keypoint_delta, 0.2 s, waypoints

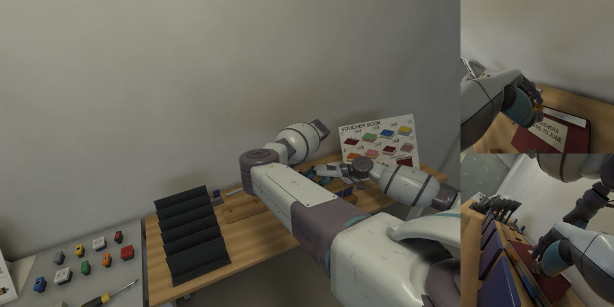R 300 756 800, -57 81 13, -79 -58 18, 5, tips 22 46 153, 33 71 155, 9 72 154. L 220 697 886, -1 100 -1, 96 0 -29, 15, tips 22 -41 153, 34 -76 154, 9 -76 154. Base. Camera 822, -6 55 83, 99 10 0

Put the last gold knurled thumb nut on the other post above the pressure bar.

R499508500511508497489491502t499486503i501500501m500500500 L523518519485499504513499496t502484495i498509497m500507497 B500500500
